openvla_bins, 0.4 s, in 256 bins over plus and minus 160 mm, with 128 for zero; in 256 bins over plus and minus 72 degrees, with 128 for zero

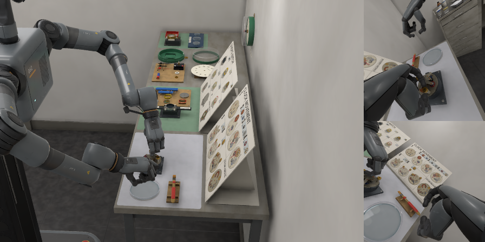R -120 204 1477, 29 76 59, 92 -39 4, 11, tips 17 27 107, 26 66 109, 6 43 75, -13 40 66. L -118 122 1720, -2 83 56, -35 -53 78, 7, tips 17 -30 108, 25 -63 109, 6 -44 75, -13 -40 66. Base. Camera 1092, 1 -84 -55

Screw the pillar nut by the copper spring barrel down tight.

128 128 128 128 128 128 30 128 128 128 128 128 128 128 128 128 128 128 128 127 127 130 128 75 93 19 128 128 128 128 128 128 128 128 128 128 128 128 128 128 128
